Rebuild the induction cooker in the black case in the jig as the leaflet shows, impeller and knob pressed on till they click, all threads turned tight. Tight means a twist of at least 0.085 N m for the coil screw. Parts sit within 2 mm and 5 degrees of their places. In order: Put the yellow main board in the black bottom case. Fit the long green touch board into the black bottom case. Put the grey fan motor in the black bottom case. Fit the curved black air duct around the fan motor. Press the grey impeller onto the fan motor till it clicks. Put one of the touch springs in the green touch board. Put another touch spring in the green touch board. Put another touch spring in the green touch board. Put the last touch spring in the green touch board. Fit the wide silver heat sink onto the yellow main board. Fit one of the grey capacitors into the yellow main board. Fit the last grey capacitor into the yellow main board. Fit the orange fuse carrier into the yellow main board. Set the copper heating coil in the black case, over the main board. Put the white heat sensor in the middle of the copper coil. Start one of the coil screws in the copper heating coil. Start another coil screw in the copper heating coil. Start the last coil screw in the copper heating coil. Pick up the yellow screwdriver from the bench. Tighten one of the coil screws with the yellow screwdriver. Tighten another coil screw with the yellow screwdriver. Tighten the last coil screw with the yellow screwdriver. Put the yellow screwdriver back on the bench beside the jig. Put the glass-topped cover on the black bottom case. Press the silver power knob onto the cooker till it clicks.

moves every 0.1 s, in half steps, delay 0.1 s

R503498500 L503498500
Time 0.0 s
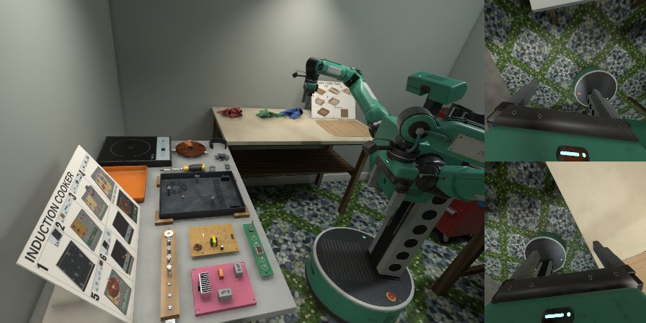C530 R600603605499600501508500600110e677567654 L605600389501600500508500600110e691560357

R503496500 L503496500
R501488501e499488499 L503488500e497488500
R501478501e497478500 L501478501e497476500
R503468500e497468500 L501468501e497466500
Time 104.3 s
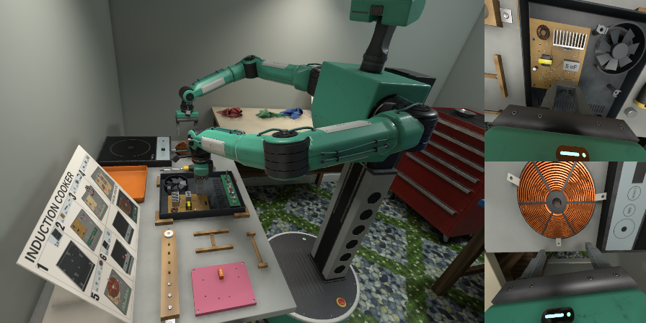C530 R439652569499600501409500459080e519561605 L476654449502600500476501597033e533570381

hold
hold
hold
hold
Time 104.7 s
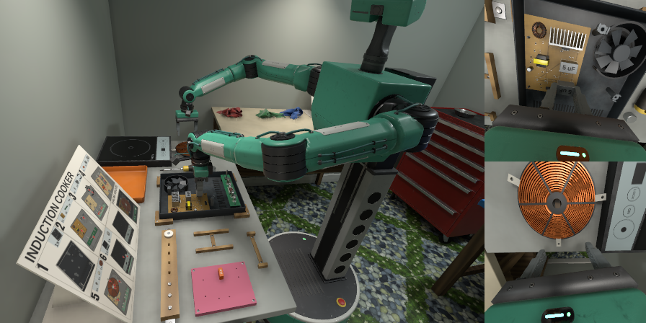C530 R439652569499600501409500459080e519561605 L476656449501600500475500597033e533571381

L501510499
L500522497500498500500e498508510
L500520497e498508510
L501508499
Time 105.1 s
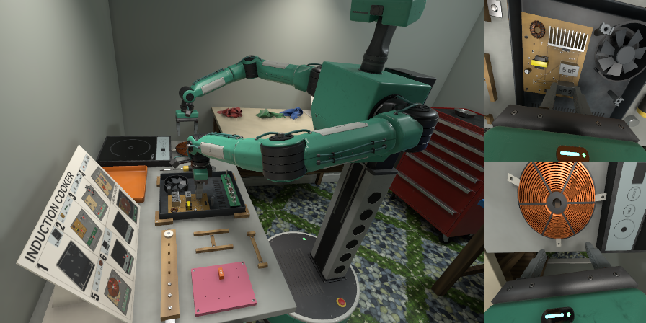C530 R439652569499600501409500459080e519561605 L475659449501600501474500597033e532572382

L504512499
L504516499
L504518499
hold
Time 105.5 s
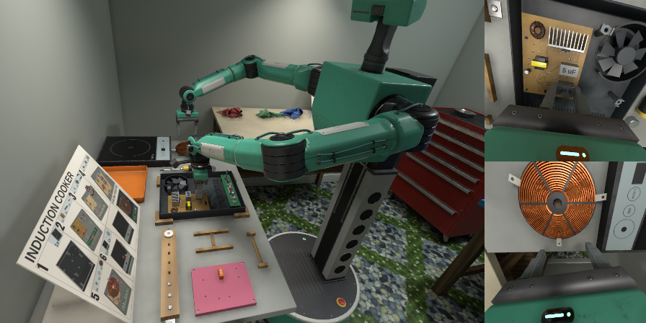C530 R440652569499600501409500459080e518561604 L475659449501600500474500597033e532572383

hold
L504506499
L504492499
L504482499
L504474499
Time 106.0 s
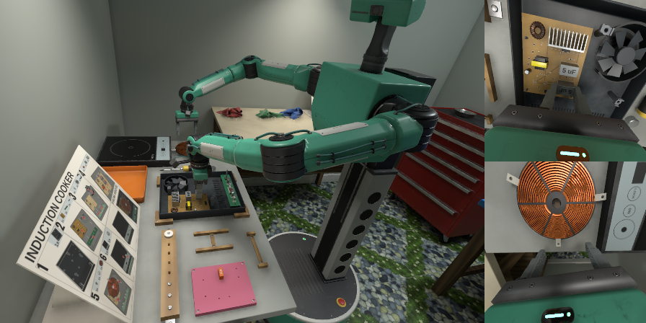C530 R439653569500600501409500459080e518561604 L475658449501600500474500597033e533571382

L504480499
hold
hold
hold
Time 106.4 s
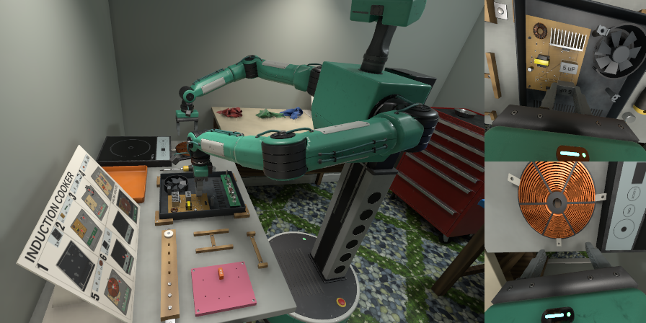C530 R439652569499600501409500459080e519561605 L475655449501600500474500597033e533570381

hold
hold
L504510499
L504524499
L501522499
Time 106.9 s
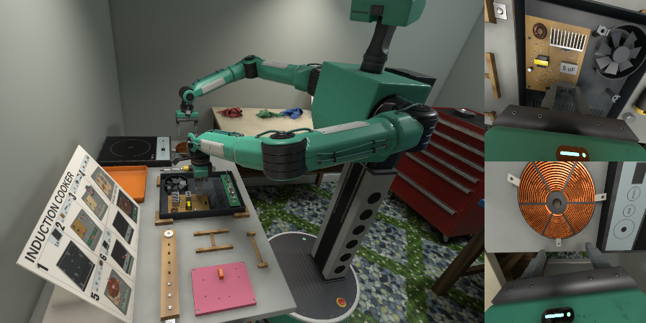C530 R439652569499600501409500459080e519561605 L475657449501600500474500597033e533572382

L501510499
L504510499
L504516499
hold
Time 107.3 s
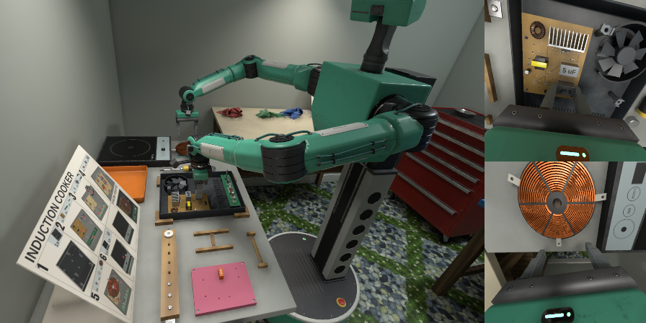C530 R440652569499600501409500459080e519561604 L475659449501600500474500597033e533573382

hold
L504504499
L504492499e497492503
L504480499
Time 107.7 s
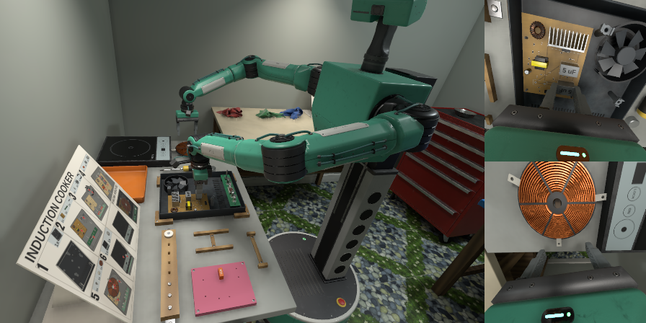C530 R439653569499600501409500459080e518561604 L475659449501600500474500597033e533572382

L506472500
L504480499
hold
hold
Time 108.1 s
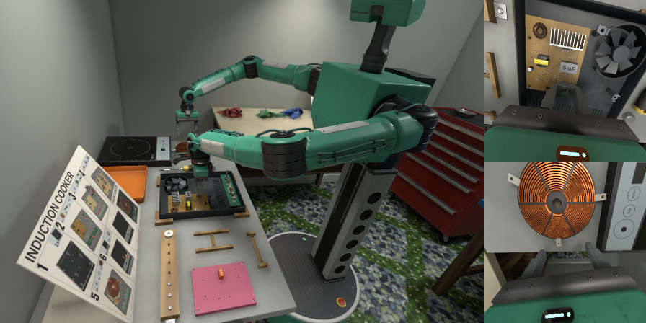C530 R440652569499600501409500459080e519561605 L475655449501600500474500597033e532570381

hold
hold
hold
L504512499
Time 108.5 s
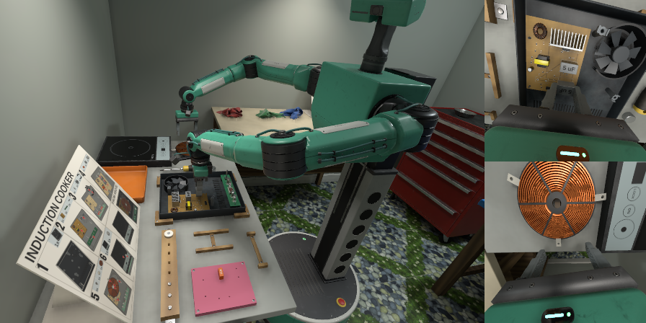C530 R439652569499600501409500459080e519561605 L475655449501600500474500597033e532570381

L504524499
L501522499
L501510499
L503508500
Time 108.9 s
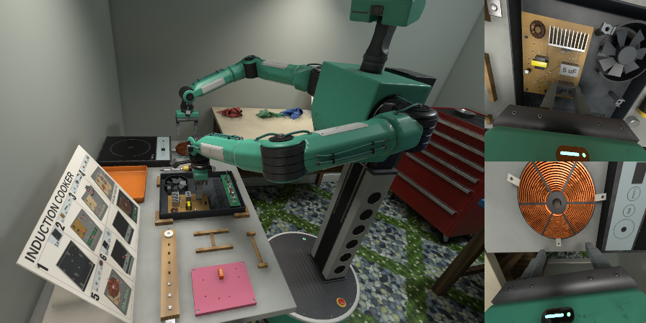C530 R439652569499600501409500459080e519561605 L475659449501600500474500597033e533573382

L501512499
hold
hold
hold
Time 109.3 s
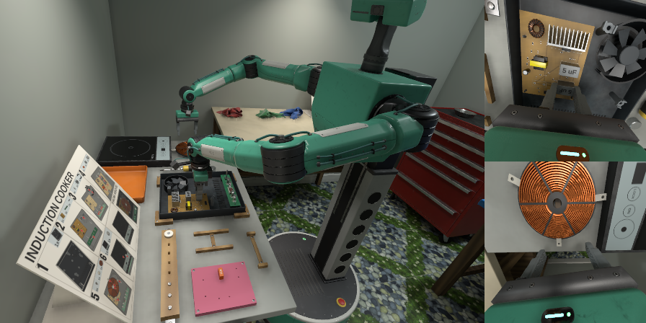C530 R439652569499600501409500459080e519561604 L475660449501600500474500597033e533573382

L501506499500500500511
hold
hold
hold
L504480499
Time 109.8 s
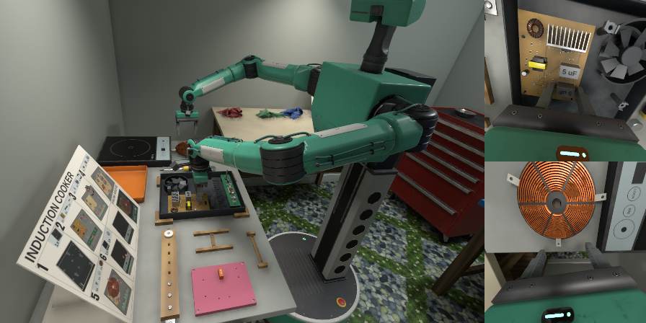C530 R439653569499600501409500459080e519561605 L475662449501600500474500597044e533574383

L506452494
L512442475e506464472
L522454439e521464444
L531474414e533476425
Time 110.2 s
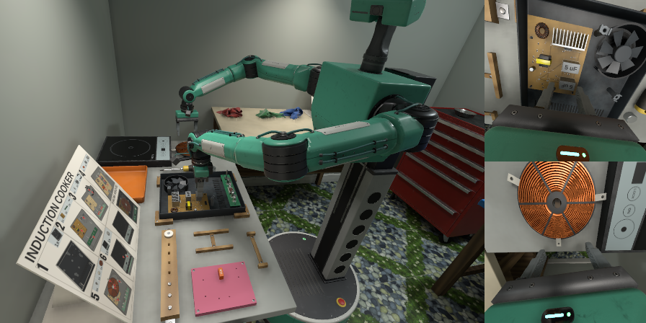C530 R439652569499600501409500459080e519561605 L477652445501600500475500597044e535567375

L537490403e539492426
L537498403e545498428
L535498401e548492431
L537500400e550492431
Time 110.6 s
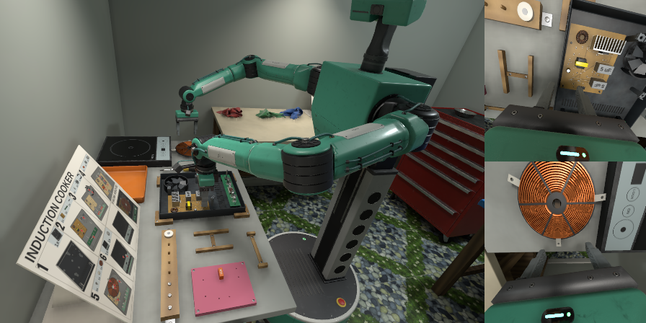C530 R439652569499600501409500459080e518560604 L484650424501600501474500597044e545564357

L537500400e553494434
L537498403e557496438
L537496400e557492444
L537500400
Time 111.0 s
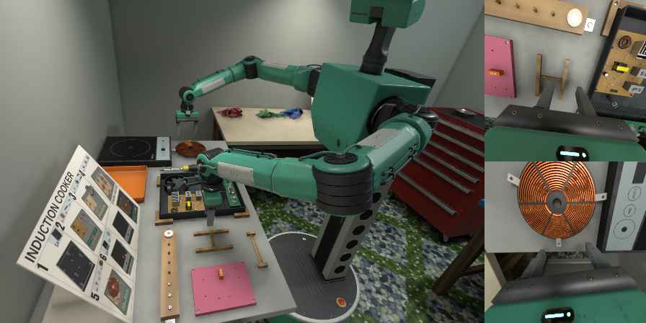C530 R439652569499600501409500459080e519561605 L491650402501600501474500597044e559562343

L537500400
L537498400
L535498401e561496460
L534500411e553494468
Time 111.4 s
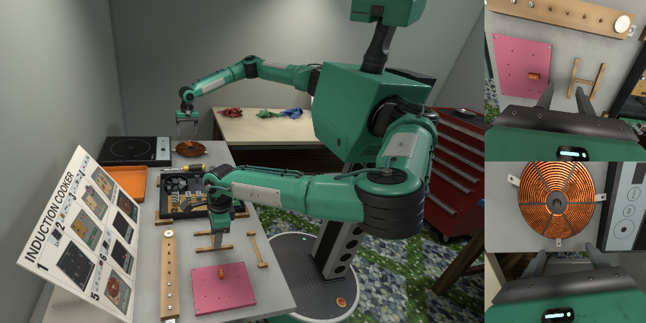C530 R439652569499600501409500459080e519561605 L499651380501600501475499597044e574561332

L526504430e540498478
L519506454e524504488
L509502480e506502497
hold
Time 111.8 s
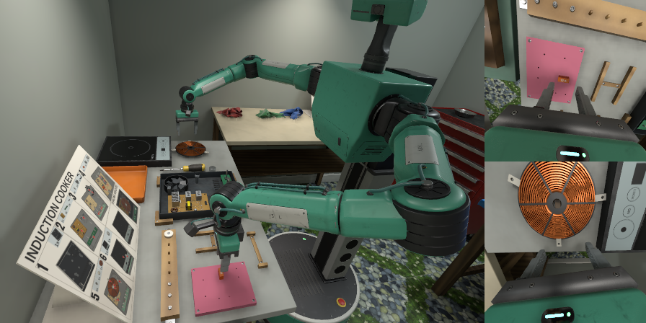C530 R439652569499600501409500459080e518561604 L504651367501600501475499597044e580561328

hold
hold
hold
hold
L501498501
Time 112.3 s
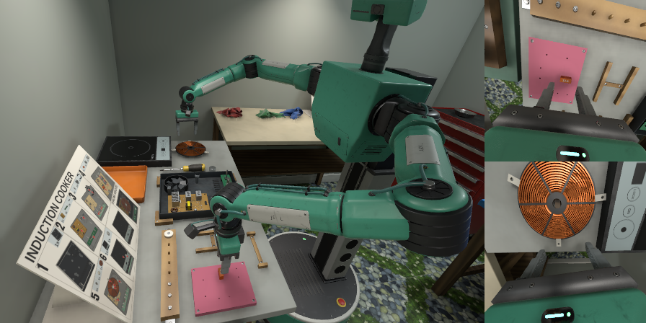C530 R439652569499600501409500459080e518561604 L504651367501600501474500597044e580561328

hold
hold
hold
L503518500500502500500
L503536500
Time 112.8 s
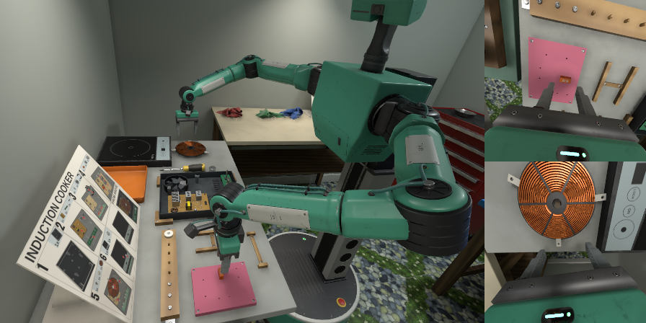C530 R439652569499600501409500459080e518561604 L504652367501600501475500597044e580562328

L503542500
L501536499
L503530500
L503524500
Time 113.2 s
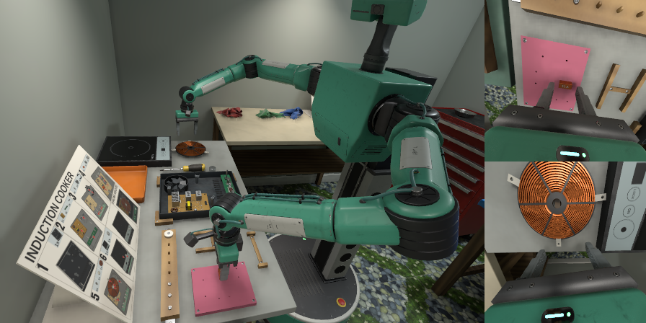C530 R439652569499600501409500459080e518561604 L504661367501600501475500597044e578566329

L503514500
hold
hold
L501498501500500500460
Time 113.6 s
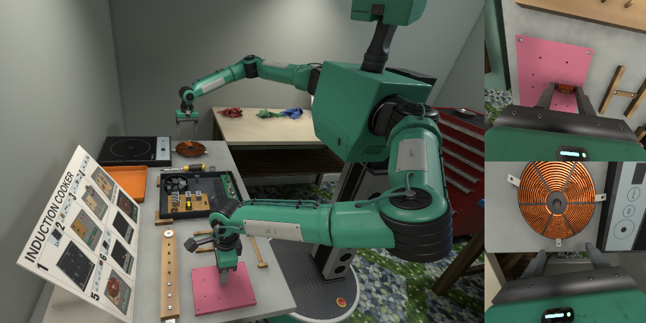C530 R439652569499600501409500459080e518561604 L504663367501600501475500597044e578567330

L501498501500500500460
L501498499500500500464
hold
L503492500
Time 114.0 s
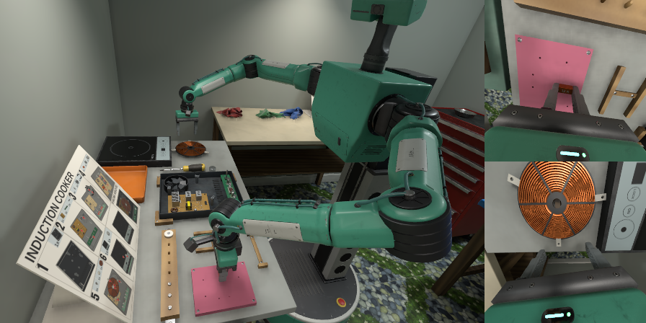C530 R439652569499600501409500459080e518561604 L504663367501600501475500597027e578567330

L501468504e499482499
L497442511e500474497
L488438539e479478510
L478452572e456482523
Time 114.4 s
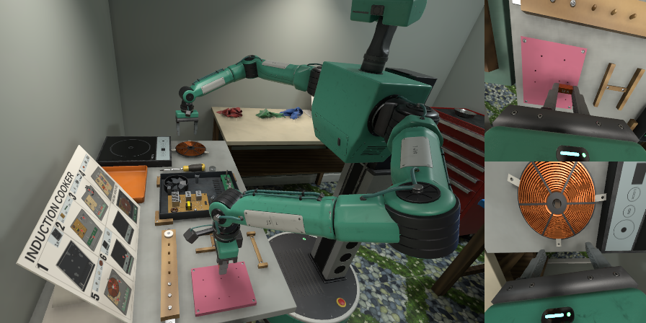C530 R440652569499600501409500459080e519561605 L502654371501600501475500597027e577562330

L469474592500500500500e440496536
L468492599e430504546
L469500600
L469500600
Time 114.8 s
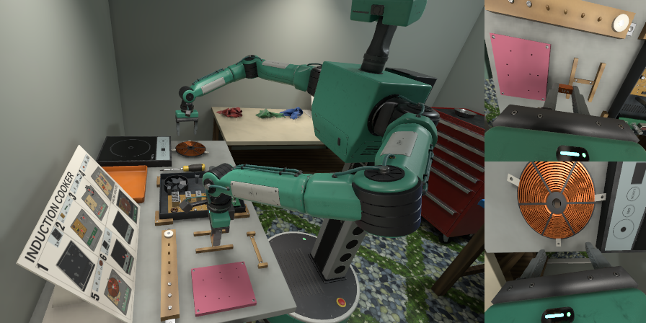C530 R439653569500600501409500459080e519562605 L495651392501600500475500597027e563562339

L469496600
L469498600e433506566
L468498601
L468498599
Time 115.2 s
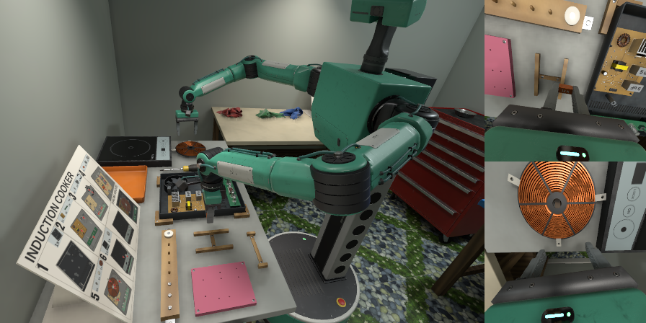C530 R439652569499600501409500459080e519561605 L488650415501600500475500597027e549564353

L469504597
L471510593e447516580
L479524568
L490534535
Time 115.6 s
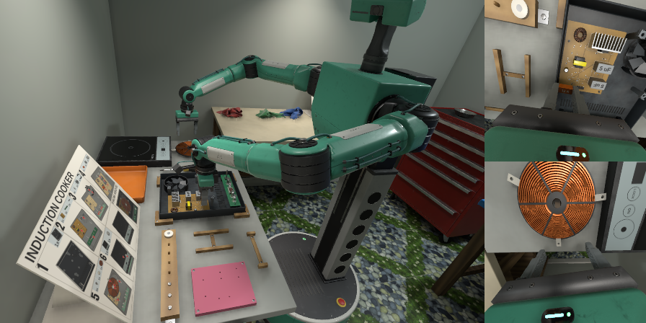C530 R439652569499600501409500459080e519561604 L481654434502600500475500597027e539567368

L498524513
hold
hold
hold
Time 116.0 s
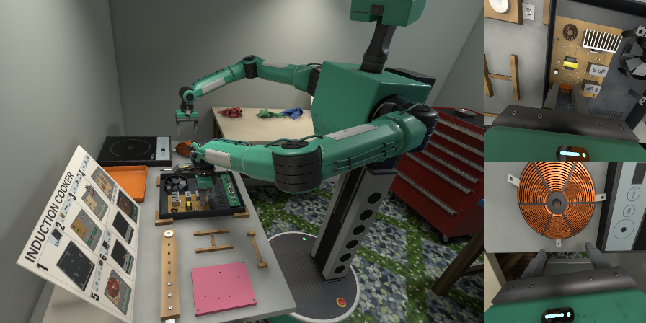C530 R439652569499600501409500459080e519561605 L481657436501600501475500597027e538569370

L501512499
L504526499
L504522499
L501510499
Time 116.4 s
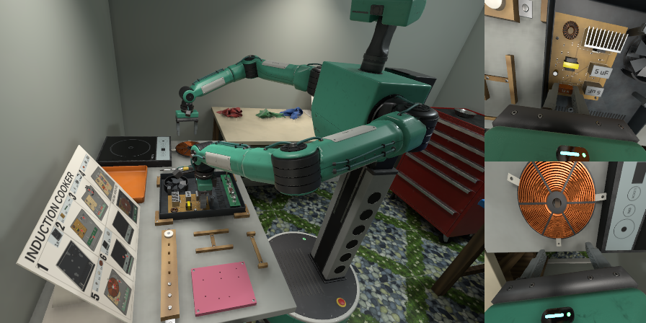C530 R439652569499600501409500459080e519561605 L481661436501600501475500597027e538572370

L503508500
L503510500
L503506500
L501502499
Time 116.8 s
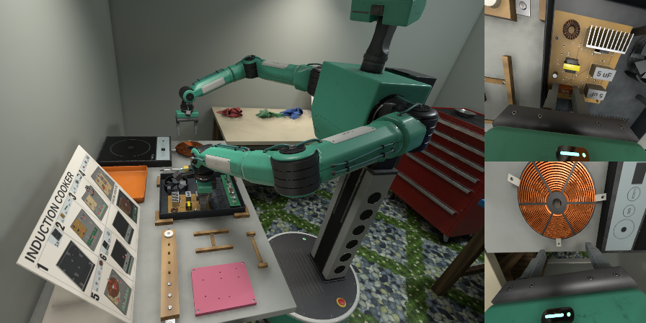C530 R439652569499600501409500459080e519561605 L481662436501600500475500597027e538573371

hold
hold
R519486482 L503502500500500500511
R537478464 L503496500
R556482448 L504466499
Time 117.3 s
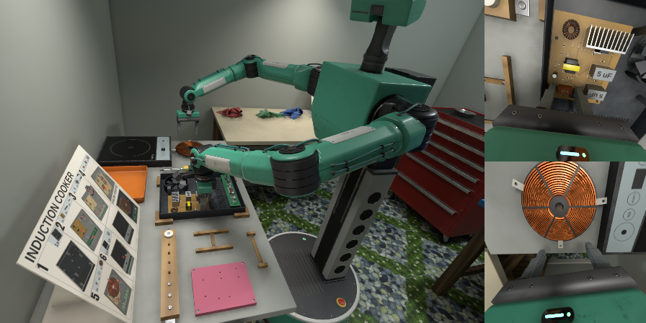C530 R443650565499600501409500459080e520560606 L481663436502600500475500597038e538573371

R570490434 L504432499e500458489
R576496429 L507408504501504501500
R576498429e497494497 L515402513500516500500e499472493
R576498429e493490493 L536428537500540500500e497460500
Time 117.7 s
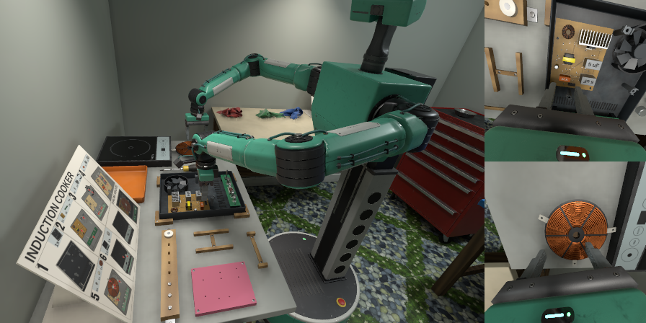C530 R458650550499600501409499459080e522558609 L482645437501600500480500598038e538564368

R574496427e492496491 L557460559500564500500
R574496430 L566482570500576500500
R576500429 L570496574500578500540
R573498429 L568498570500576500540
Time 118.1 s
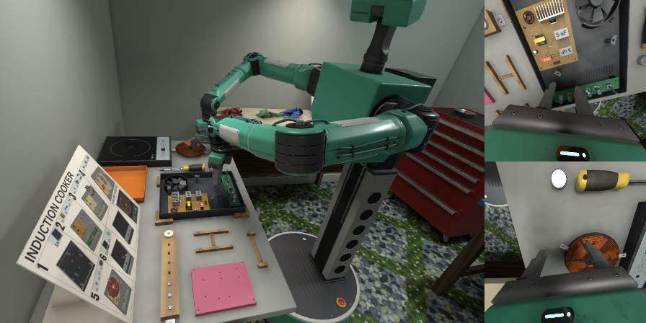C530 R474650535498600501409499459080e521558607 L495640452501600500533500594039e536559372

R574496427501500499500 L570500572500578500540e480496542
R576496429 L570500572500580500519
R574498433 L567498569500576500500
R560498444e474500467 L556498557500562500500
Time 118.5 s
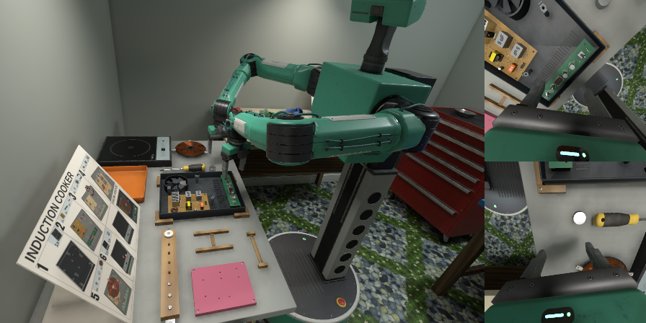C530 R490649519499600501409499459080e516559601 L510640467500600500581500559080e532559381

R544498457 L542498543500546500500
R524498476 L524500522501524499500
L508500506501508499500
L503498500
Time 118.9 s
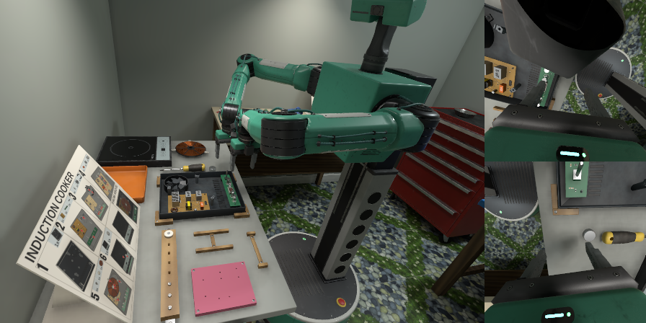C530 R496649514499600501409500459080e513559597 L515640473501600500592499540080e530559385

hold
hold
B503495500
R503498497 B509486500
B515476500
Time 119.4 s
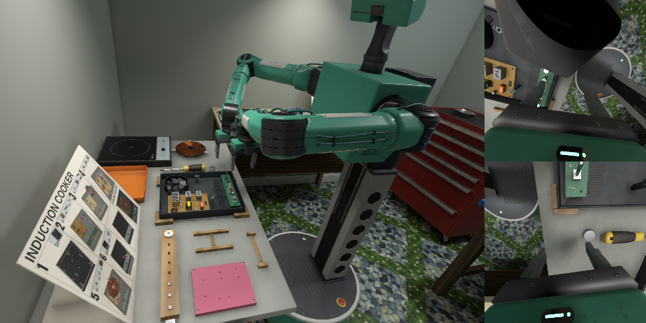C530 R495649514499600501409499459080e510559599 L515639474500600501592499540080e528559388

B519467500
B524460500
B528454500
B531449500
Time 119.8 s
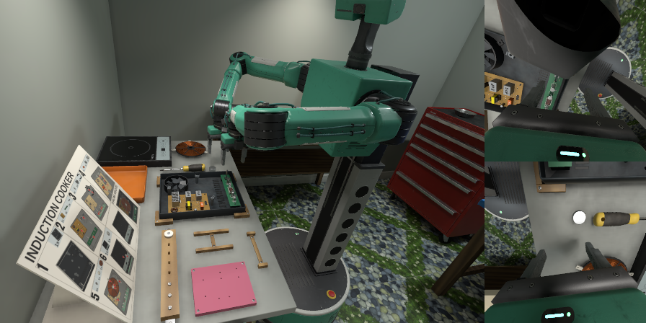C530 R481649527499600501409500459080e496559613 L501640487501600501592499540080e514559402

B533445500
R501498501 B534444499
B533445499
B531447500
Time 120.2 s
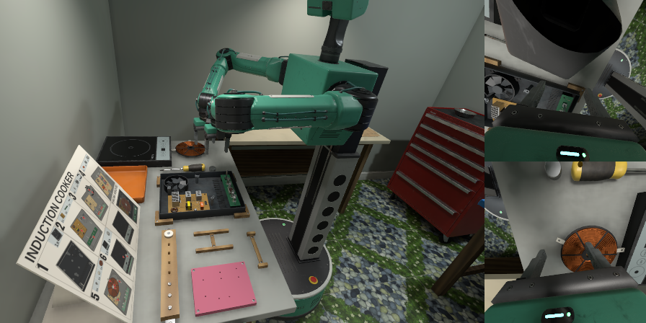C530 R461650547499600501409500460080e476559634 L481640507501600500592499540080e493559422

B528452500
B525458500
B521465500
B516473500
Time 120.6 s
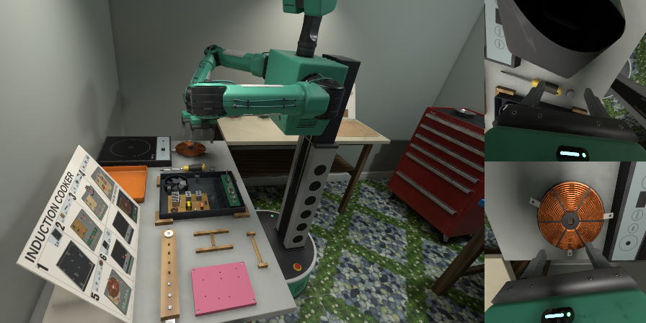C530 R445649564499600501409500459080e461559649 L465640524501600500592499540080e478559437

B511483500
B505492500
hold
hold
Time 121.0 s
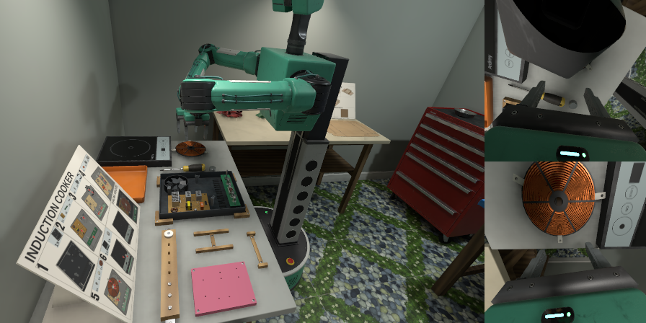C530 R439650569499600501409500460080e457559653 L459640529501600500592499540080e474559441

hold
L499500501
hold
hold
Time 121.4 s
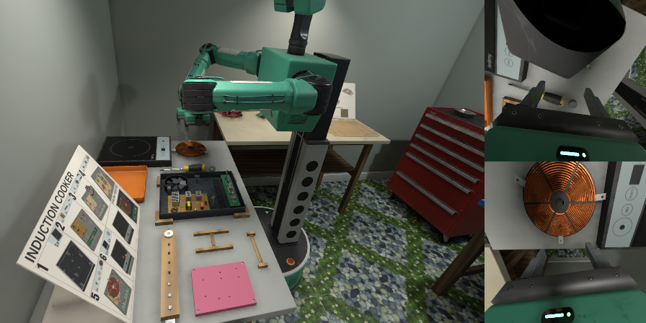C530 R440649569499600501409500459080e457559653 L459640529501600500592499540080e474559441

hold
L504526496
L501554496
L501560496
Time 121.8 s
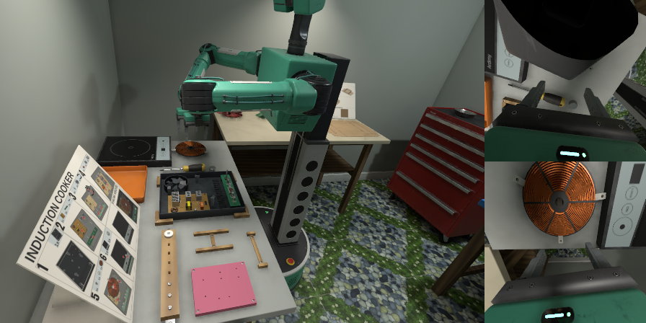C530 R440649569499600501409499459080e457559653 L460644529501600500592499540080e474563441

L500548494
L503528494
hold
hold
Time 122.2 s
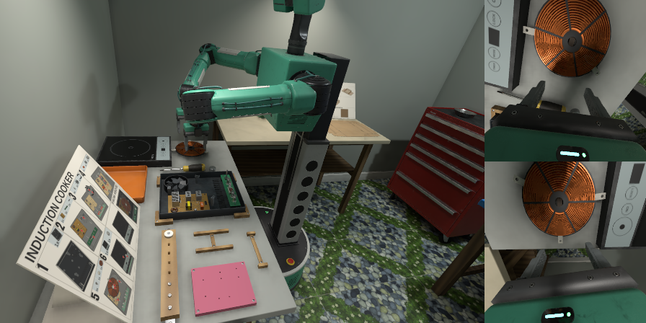C530 R440649569499600501409500459080e457559653 L459653528501600500592499540080e474567441

L503498500
R501504499 L501502499
R499530496 L500518500499500501500
R499556493 L499536499e498516510
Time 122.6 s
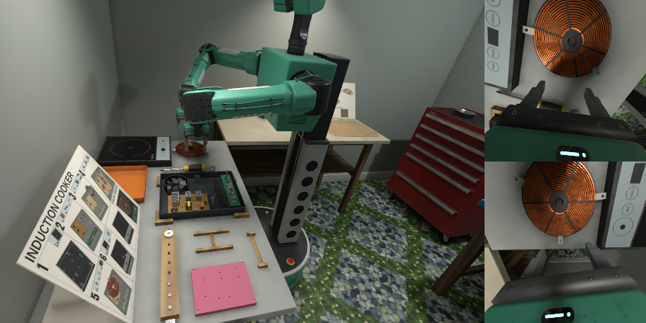C530 R439652569499600501409499459080e456561652 L459654528500600500592500540080e474568442

R500562494 L501548499499500499500
R503554494 L500548500
R509532489 L497532511
R512512480 L494512520
